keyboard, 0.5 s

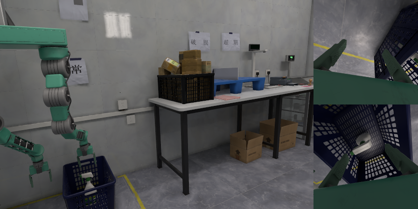R -583 698 1344, 3 100 7, 97 -5 25, 104. L -873 753 1206, 0 100 0, 85 0 53, 104. Base. Camera 1047, -1 18 98, 100 5 0

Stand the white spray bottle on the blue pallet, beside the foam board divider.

R> a4 f6 s3 i5 e20 l1
